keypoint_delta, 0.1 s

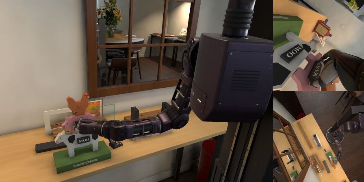R -214 487 801, -48 13 87, -88 0 -48, 35, tips 13 6 104, 12 71 105, 5 38 53, -8 36 47, -18 35 43. Base. Camera 684, 2 37 93, 100 -6 0

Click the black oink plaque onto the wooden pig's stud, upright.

R504514492486479494512479508t501530494i503471494m500500500r500499501l500499501 B500500500
